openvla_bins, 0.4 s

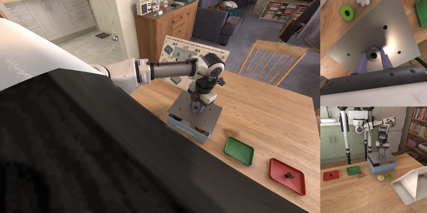R 172 5 572, 1 63 78, 56 65 -52, 37. Base. Camera 589, 0 -63 -78

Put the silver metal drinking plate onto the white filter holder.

128 129 130 128 128 128 0 128 128 128
